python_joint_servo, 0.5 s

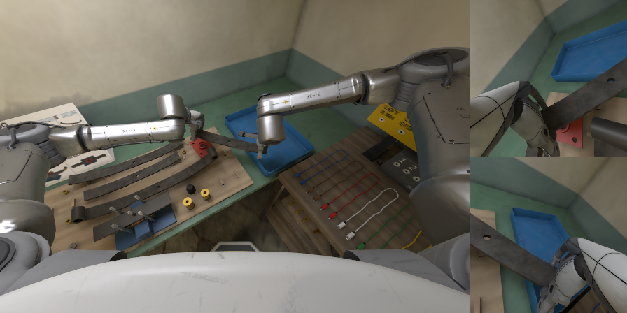R joints 83 47 -93 114 -130 79 -67, 543 -111 144, -6 5 -100, 95 -32 -8, 27, tips 15 21 123, 17 80 123, 7 48 68, -11 47 60. L joints 55 55 -71 119 37 -68 67, 624 166 155, -6 4 -100, -97 25 7, 27, tips 15 -21 123, 17 -80 123, 7 -48 67, -11 -46 60. Torso joints 799. Base. Head 0 55. Camera 130 1 686, 57 0 -82, 0 -100 0
right.servo_j([1.444, 0.812, -1.618, 1.989, -2.267, 1.372, -1.169])
right.gripper.move(0.027)
right.move_thumb(0.015, 0.021, 0.123)
right.move_index(0.017, 0.080, 0.123)
right.move_middle(0.007, 0.048, 0.068)
right.move_ring(-0.011, 0.047, 0.060)
left.servo_j([0.956, 0.965, -1.237, 2.068, 0.653, -1.195, 1.168])
left.gripper.move(0.027)
left.move_thumb(0.015, -0.021, 0.123)
left.move_index(0.017, -0.080, 0.123)
left.move_middle(0.007, -0.048, 0.067)
left.move_ring(-0.011, -0.046, 0.060)
torso.move(0.799)
base.move(0.000, 0.000, 0.000)
head.move(-0.001, 0.959)

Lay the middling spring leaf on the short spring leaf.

right.servo_j([1.509, 0.922, -1.635, 2.060, -2.299, 1.256, -1.359])
right.gripper.move(0.012)
right.move_thumb(0.017, 0.049, 0.114)
right.move_index(0.021, 0.053, 0.112)
right.move_middle(0.007, 0.048, 0.069)
left.servo_j([0.912, 0.973, -1.218, 2.279, 0.519, -1.451, 1.476])
left.gripper.move(0.012)
left.move_thumb(0.016, -0.049, 0.114)
left.move_index(0.022, -0.053, 0.112)
left.move_middle(0.007, -0.048, 0.068)
